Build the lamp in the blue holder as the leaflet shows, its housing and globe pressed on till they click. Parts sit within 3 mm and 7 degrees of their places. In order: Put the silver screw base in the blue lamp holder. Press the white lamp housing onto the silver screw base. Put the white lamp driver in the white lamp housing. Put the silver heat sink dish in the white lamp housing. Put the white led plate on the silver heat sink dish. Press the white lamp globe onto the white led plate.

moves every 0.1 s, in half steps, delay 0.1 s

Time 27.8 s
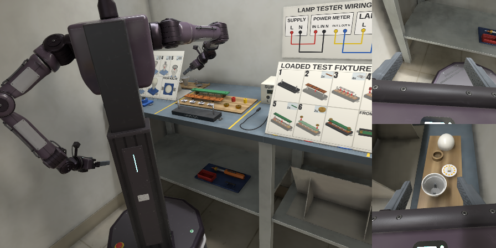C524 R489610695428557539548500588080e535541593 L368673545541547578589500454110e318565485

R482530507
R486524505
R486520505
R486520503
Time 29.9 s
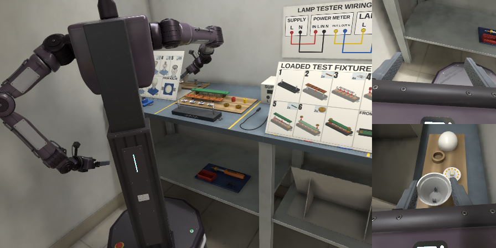C524 R483614699428557539548500588054e530544597 L368673545541547578589500454110e318565485

R498392500
R496388498
R492390494
R487392489
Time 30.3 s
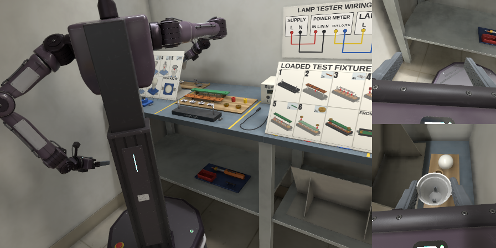C524 R482591699428557539548500588054e535534595 L368673545541547578589500454110e318565485

R481392483
R474394472
R466400464
R455414451500498500500
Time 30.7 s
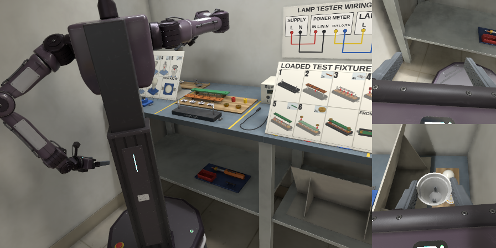C524 R479567696428557539548500588054e538527591 L368673545541547578589500454110e318565485

R446428438e518482473
R438446430e522490469
R433466422e520498469
R429488419
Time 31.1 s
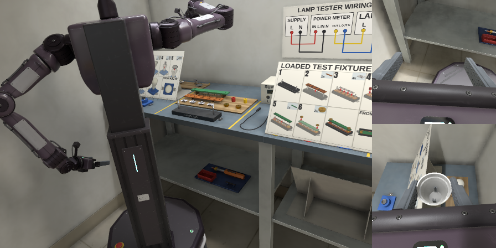C524 R467551683428557539548500588054e542523585 L368673545541547578589500454110e318565485

R427508419
R429528421
R433540426
R436552430
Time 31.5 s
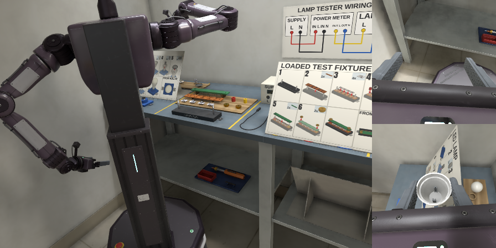C524 R451553666428558539548500588054e546525579 L368673545541547578589500454110e318565485

R440562434
R444570438
R447576445
R451582449
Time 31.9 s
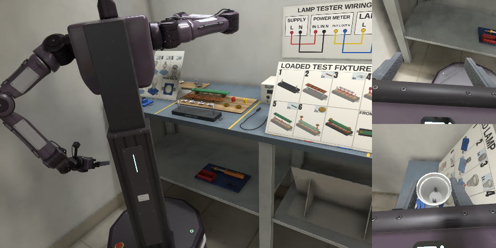C524 R437566652428557539547500588054e546528578 L368673545541547578589500454110e318565485

R455588453
R457590457e484524525
R460592463e480526529
R466596468e478532529
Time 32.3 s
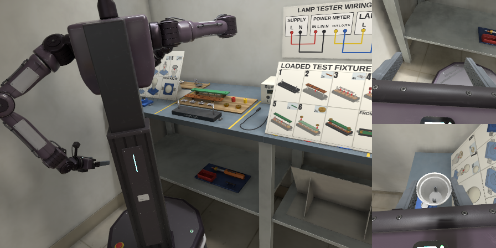C524 R426586642428557539547500588054e544534583 L368673545541547578589500454110e318565485

R470598472
R475586480
R483572487
R492540494
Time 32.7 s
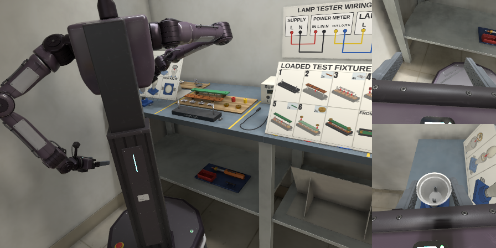C524 R419607636428557538547500588054e538542589 L368673545541547578589500454110e318565485

R500512496
hold
hold
R500500498
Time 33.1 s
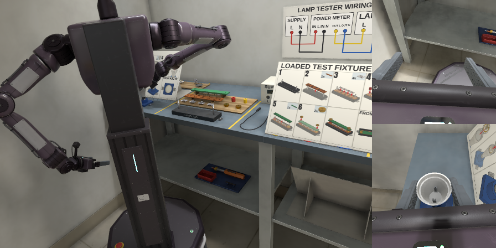C524 R418612635428557539547500588054e537545590 L368673545541547578589500454110e318565485

R502504498
R502506498
R502508498
R502510498
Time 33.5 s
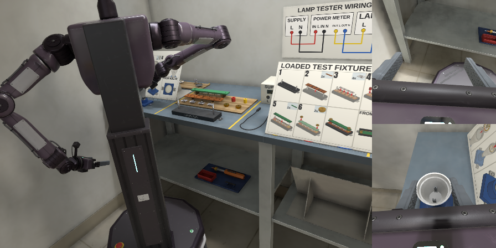C524 R418613635428557539547500588054e537545590 L368673545541547578589500454110e318565485

R502510498
R500510498
R500510498500500498500
R502510496498500498500
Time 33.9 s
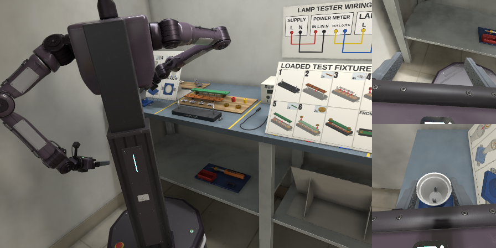C524 R418616635428557539547500588054e536546590 L368673545541547578589500454110e318565485

R504514496
R504518496496500496500
R504522494
R506526494
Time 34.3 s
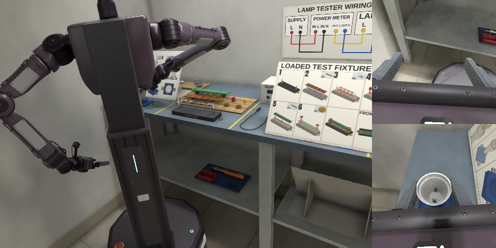C524 R418616635428558539547500588054e536546590 L368673545541547578589500454110e318565485

R506530494496500494500
R506532494
R506534494494500494500
hold
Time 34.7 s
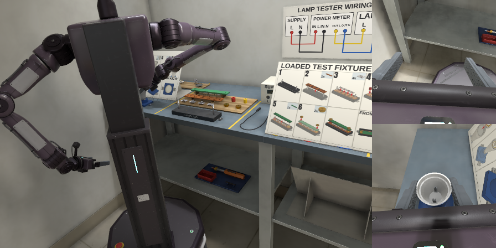C524 R418616635428558539547499588054e536546591 L368673545541547578589500454110e318565485

R506528494
R506524494496500496500
R506518496
R504514496496500498500
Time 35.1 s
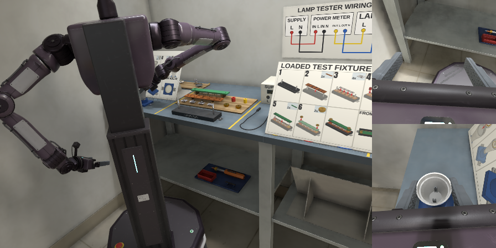C524 R418616635428558539547500588054e536547590 L368673545541547578589500454110e318565485

R504508498498500498500 L500498500
R504506498
hold
hold
R502498498500500500500
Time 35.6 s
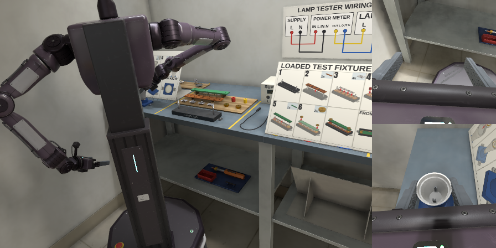C524 R418616635428558538547500588054e536546590 L368673545541547578589500454110e318565485

hold
hold
R500500498
R500500498500500500518
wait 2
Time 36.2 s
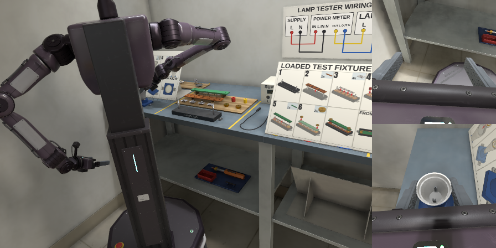C524 R418616635428558538547500588054e536546590 L368673545541547578589500454110e318565485

hold
hold
hold
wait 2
R502474498
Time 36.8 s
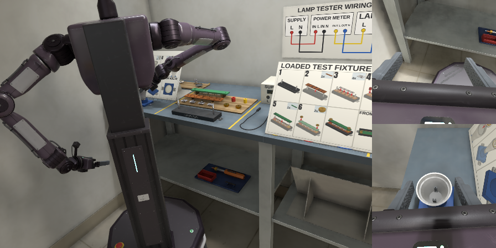C524 R418616635428558538547500588072e536546590 L368673545541547578589500454110e318565485

R504446498500500500460
R504426502500500498460
R505416508500498500460
R511410519500496502500
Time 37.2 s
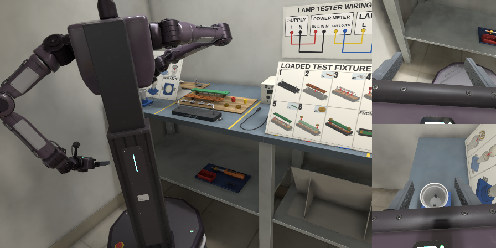C524 R419604636428558538547500588072e538542589 L368673545541547578589500454110e318565485

R516406531500492504500
R521406543502488506460
R525412552503486508467
R530418558505486510500
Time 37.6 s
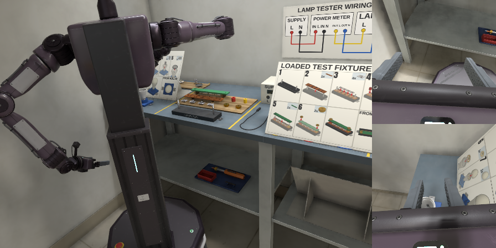C524 R423583644424555534541501591029e542535586 L368673545541547578589500454110e318565485

R534424562505484512500e504478496
R540430567503484512500
R544436571503486510500
R548446571501488508500
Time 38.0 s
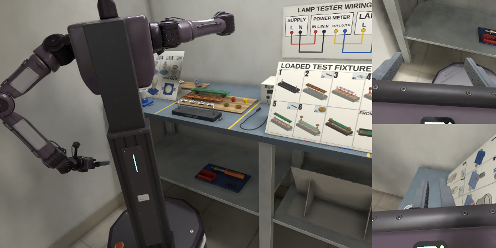C524 R431567659416547526530501595018e542530585 L368673545541547578589500454110e318565485

R551452573502490504500
R559460574500492500500
R566470572498496496500
R572486569499500492500
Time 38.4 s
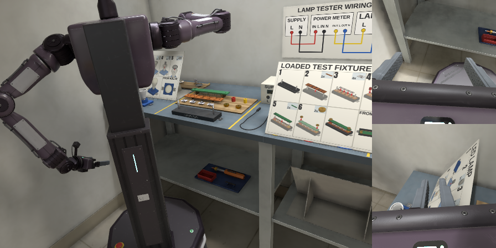C524 R444557676413545520523502597018e539528590 L368673545541547578589500454110e318565485

R578502565497504486500
R585522557495508480500
R587540548494512476500
R584556535492516471500
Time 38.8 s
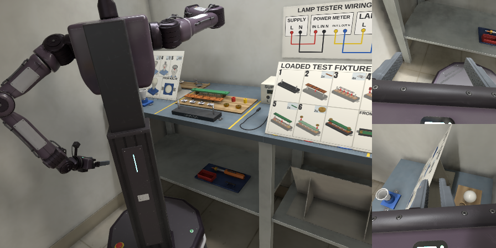C524 R462560689420556521527502596018e533522596 L368673545541547578589500454110e318565485

R581566525492518469500
R575570517490518469500
R567572510488518469500
R562574508488518469500
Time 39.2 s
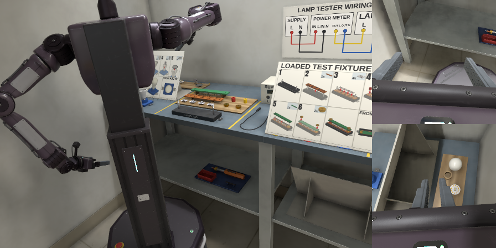C524 R480575695437574525539502592018e529519600 L368673545541547578589500454110e318565485

R560576506488518469500
R558580502486518469500
R556584500484518471500
R556588500484516473500
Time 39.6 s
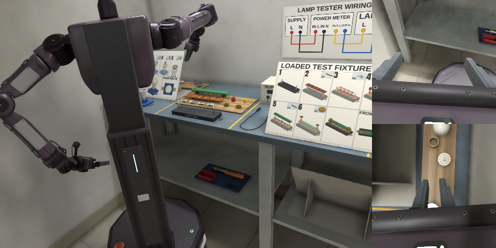C524 R493593696460588523552501585018e524519604 L368673545541547578589500454110e318565485

R554590499486514475500
R544582499489510479500
R530566498491506483500
R516536497
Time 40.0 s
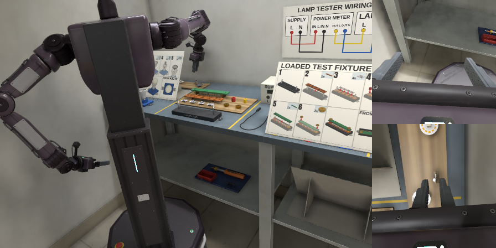C524 R504612697477596516560501580018e515525610 L368673545541547578589500454110e318565485

R504508498
hold
hold
R496516500
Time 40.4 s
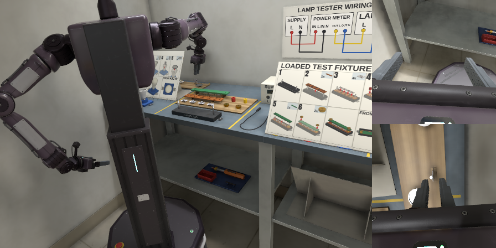C524 R505615697479597515560500580018e511528612 L368673545541547578589500454110e318565485

R496534502500498498500
R494534502
R496524500
R496522500
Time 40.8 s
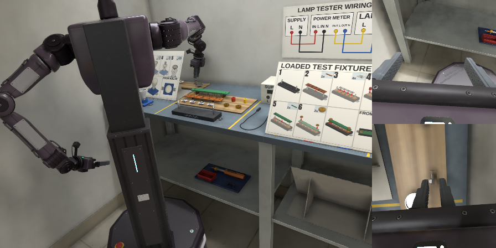C524 R504621697480597515559500580018e508532614 L368673545541547578589500454110e318565485

R498520498
R498512498
hold
hold
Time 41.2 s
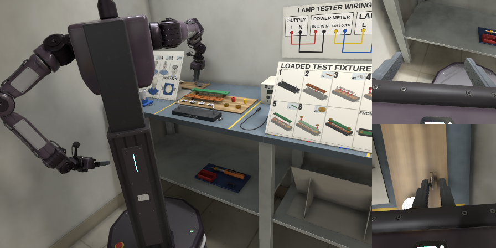C524 R504625698480597515559500580018e506535614 L368673545541547578589500454110e318565485

R500496496500500500482
hold
R500498498
hold
hold
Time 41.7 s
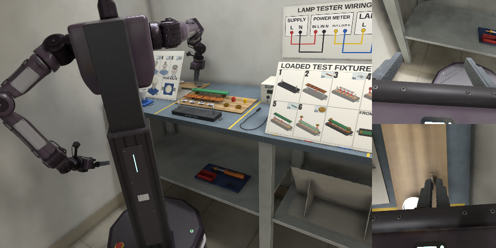C524 R504625698480597515559500580001e505535614 L368673545541547578589500454110e318565485

hold
hold
hold
R500482498
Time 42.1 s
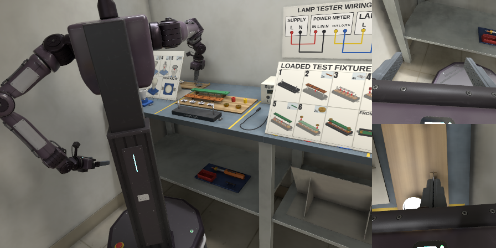C524 R504625698480597515559500580000e505535614 L368673545541547578589500454110e318565485

R502462494
R516448475
R529442450502498502500
R533436430502496502500
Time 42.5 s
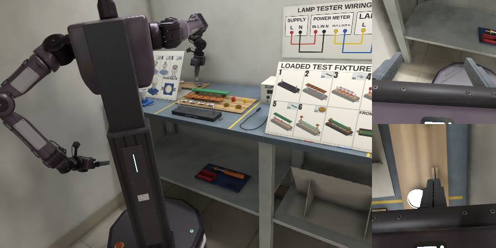C524 R506616694480597515559500581000e512529612 L368673545541547578589500454110e318565485

R525436419500492502500e591456432
R512440413500490502500e577464429
R500446410500490502500
R488450405500488502500
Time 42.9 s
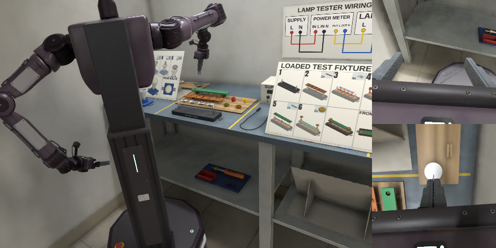C524 R510603677478596515554499584000e533520596 L368673545541547578589500454110e318565485

R480456403498488502500
R468464404498488502500
R456472407500490502500
R443478412500492504500
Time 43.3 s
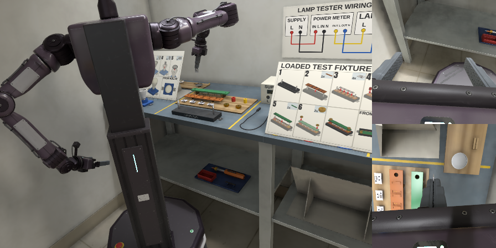C524 R505594656475596514547499588000e545520579 L368673545541547578589500454110e318565485

R433482416500494504500
R425488421500496504500
R418492429
R414498438500502504500
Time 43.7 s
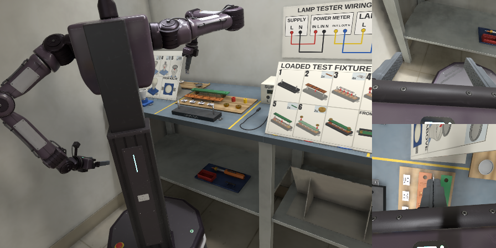C524 R490590638473595514544499590000e550524569 L368673545541547578589500454110e318565485

R407500446500506504500
R405502452500508504500e490482527
R402504460502510506500e477470541
R400508470502512506500e470470556
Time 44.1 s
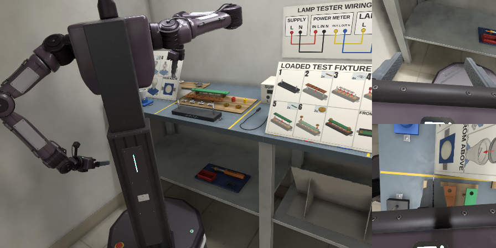C524 R469591628471594516548499588000e549522572 L368673545541547578589500454110e318565485

R397510479502512504500
R396514491502510504500
R398518502504510506500
R401522514504510506500
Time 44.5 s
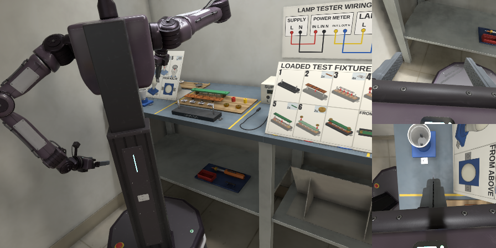C524 R446594625470593520555500583000e539515588 L368673545541547578589500454110e318565485

R404526524504508506500e411492577
R414528533504506504500
R432528536504504504500
R462532524
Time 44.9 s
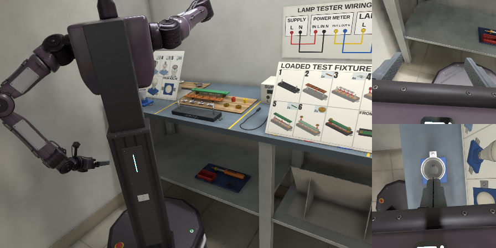C524 R426600630468592524560500580000e520514605 L368673545541547578589500454110e318565485

R491534509
R506534502
R506530498
R502518498
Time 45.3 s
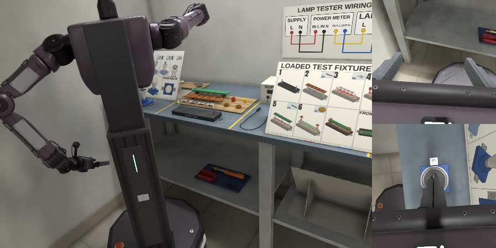C524 R423608632468591525560500580000e515518609 L368673545541547578589500454110e318565485

R500506500
R502500500
hold
hold
hold
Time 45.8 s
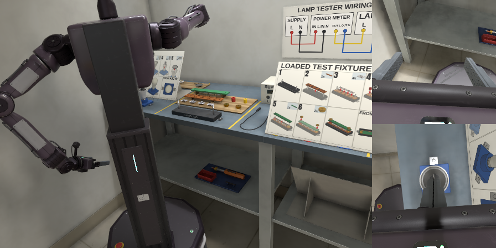C524 R423610633467591525560500580000e515519610 L368673545541547578589500454110e318565485

R504500498
hold
hold
R502498500
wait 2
R502500498
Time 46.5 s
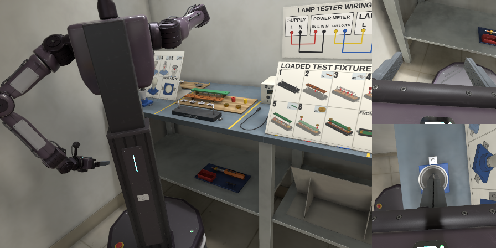C524 R423610633467591525560500580000e515519610 L368673545541547578589500454110e318565485

R500504498502500500500
R500508498502500498500
R500508498
R502506498
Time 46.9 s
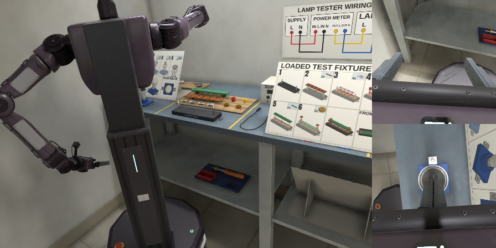C524 R423611633468591526560499580000e514520610 L368673545541547578589500454110e318565485

hold
R504500498
R504500496
R504502496
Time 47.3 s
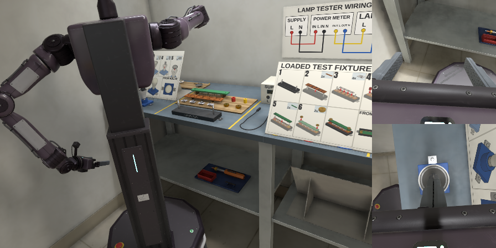C524 R423612633468591526560499580000e514520610 L368673545541547578589500454110e318565485

R502502498498500498500
R498504500494500494500
R496504502493500488500
R496504504491500485500
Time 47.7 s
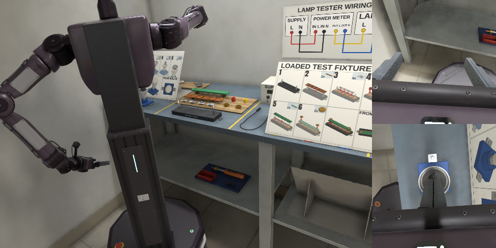C524 R423613633472593523560499580000e513520611 L368673545541547578589500454110e318565485

R496504502489502485500
R498504500491502487500
R500506500
R502510498
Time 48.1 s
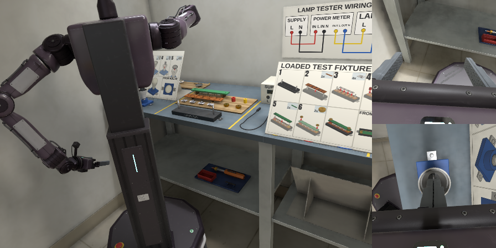C524 R422614634481597517561498579000e504519614 L368673545541547578589500454110e318565485

R502512498
R502510498
R502508498e494500502
Re498496500
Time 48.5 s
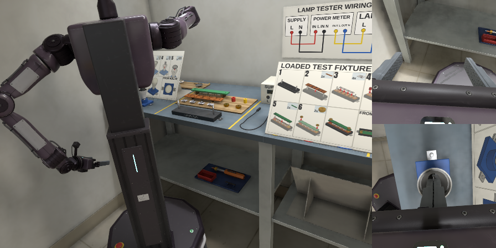C524 R422616633481597517561498579000e503520615 L368673545541547578589500454110e318565485

hold
hold
hold
R502502500498500500512
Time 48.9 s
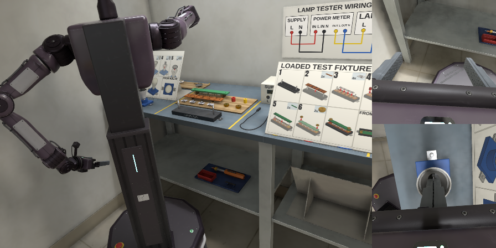C524 R422616633481597517561498579000e503519615 L368673545541547578589500454110e318565485

hold
hold
hold
R502502498
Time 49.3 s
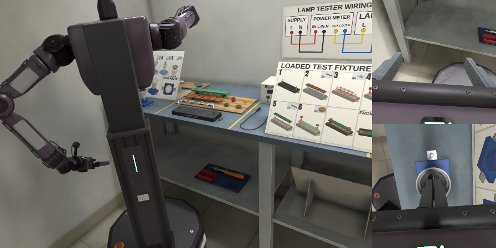C524 R422617634481597516561499579010e502519615 L368673545541547578589500454110e318565485

hold
hold
hold
R502482498
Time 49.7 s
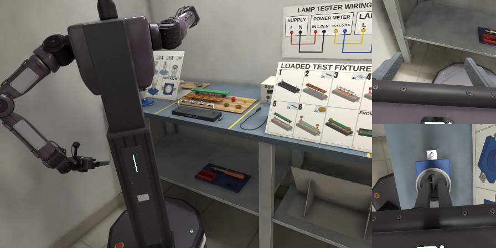C524 R422617633481597516561499579012e502519615 L368673545541547578589500454110e318565485

R502466498
R502460498
R508460497500500500503
R533460484
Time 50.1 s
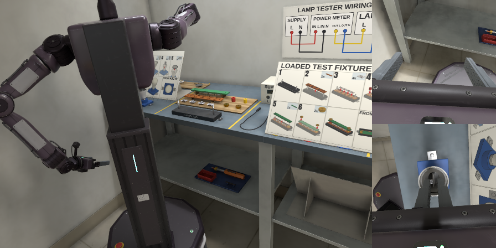C524 R422610633481597516561499579012e504517614 L368673545541547578589500454110e318565485

R564462470500502500500
R586462471502504502500
R595460480502504504500e598488438
R599462488502504504500
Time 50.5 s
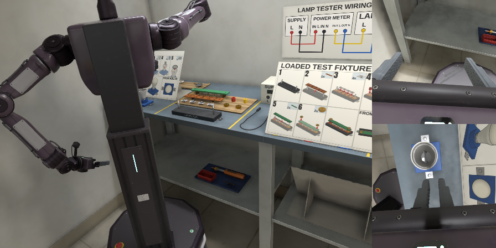C524 R437601628480597517562499578015e517513607 L368673545541547578589500454110e318565485

R600466498502504504500
R602470508502506504500
R601472516502508502500
R601478522502508502500
